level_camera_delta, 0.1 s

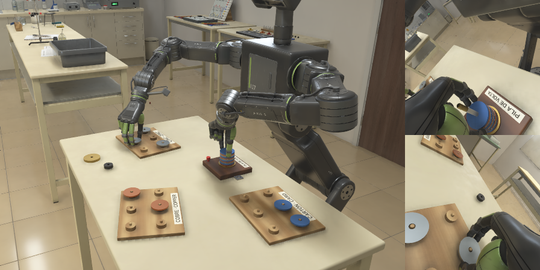R -245 578 1319, -2 100 -3, -39 -3 -92, 42, tips 15 18 125, 24 75 125, 6 75 125, -10 40 65, -21 39 58. L 79 535 1143, 0 100 3, 13 3 -99, 47, tips 16 -15 124, 24 -77 125, 6 -77 125, -10 -41 60, -21 -40 54. Base. Camera 605, 0 39 92, 100 0 0

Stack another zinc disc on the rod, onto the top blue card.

R500493499500500500484t500505499i500496499m500498499r500500497l500500498 L500475500500500500508t500503500i500496500m500495500r500501504l500500502 B500500500
